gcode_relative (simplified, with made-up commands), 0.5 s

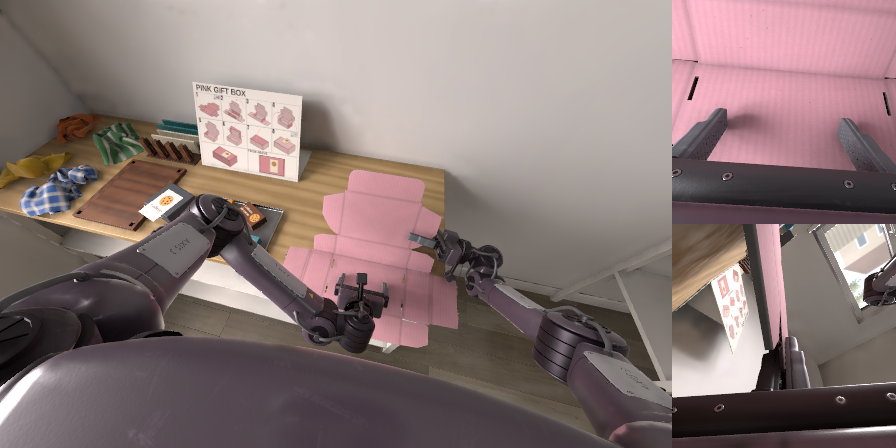R 531 -122 963, 9 99 12, -87 2 50, 3. L 398 -7 879, 77 -2 -64, -3 -100 0, 110. Base. Head 12 55. Camera 123 14 1553, 56 12 -82, 21 -98 0

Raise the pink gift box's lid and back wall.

T1 G91 G1 X-0.5 Y-1.7 Z-2.2 A-0.3 B-1.5 C-0.4 S4.2
T2 G91 G1 X-0.3 Y-0.8 Z-1.5
